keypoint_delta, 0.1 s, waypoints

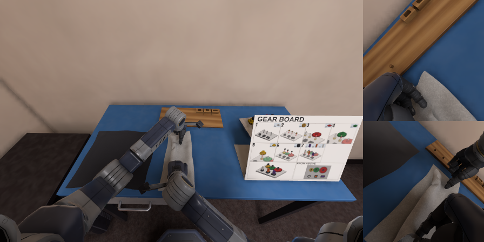R -32 598 238, -1 100 2, -8 -2 100, 0, tips 15 39 125, 17 53 126, 6 45 63, -10 43 56, -22 42 51. L 1 616 457, -4 97 -23, -17 -23 -96, 19, tips 15 -23 124, 15 -70 125, 6 -43 74, -10 -40 66, -21 -39 59. Base. Head 0 46. Camera 1479, 0 72 70, 100 0 0

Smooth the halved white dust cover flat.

R500500501500500500500500500t502516495i502485494m500500501r500500500l501498502 L497499479506512532507500543t500500500i500496501m500500499r500500499l500500500 B500500501 E503499
